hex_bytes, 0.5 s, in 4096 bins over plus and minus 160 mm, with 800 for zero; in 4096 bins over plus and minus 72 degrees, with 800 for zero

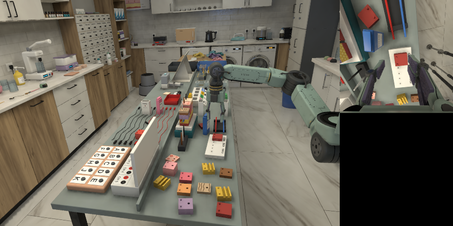R 205 501 1085, 0 100 0, 92 0 -40, 56. Base. Camera 631, -2 39 92, 100 6 0

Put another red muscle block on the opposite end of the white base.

B245695D4802805B52883800800800
